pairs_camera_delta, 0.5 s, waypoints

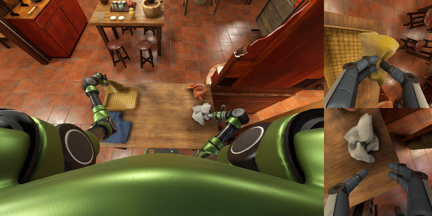R 411 85 850, 13 25 96, 94 29 -20, 46, tips 0 -32 145, 12 31 146, -12 31 147. L -483 -228 942, 0 -2 100, 3 -100 -2, 2, tips 0 13 143, 12 -6 145, -12 -6 145. Base. Head 0 66. Camera 1813, 0 -41 -91

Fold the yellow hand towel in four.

R: position x=+0 y=+0 z=+1 rotation rx=+0.0 ry=-0.1 rz=+0.0 grip=-1 thumb thumb_x=+0 thumb_y=+0 thumb_z=+0 index index_x=+0 index_y=+0 index_z=+0 middle middle_x=+0 middle_y=+0 middle_z=+0 | L: position x=+0 y=+0 z=+1 rotation rx=-0.1 ry=-0.2 rz=+0.4 grip=-2 thumb thumb_x=+0 thumb_y=-27 thumb_z=-15 index index_x=+0 index_y=+22 index_z=-12 middle middle_x=+0 middle_y=+23 middle_z=-13 | base forward=+1 left=+0 turn_left=+0.0 | head pan=+0.1 tilt=+0.0
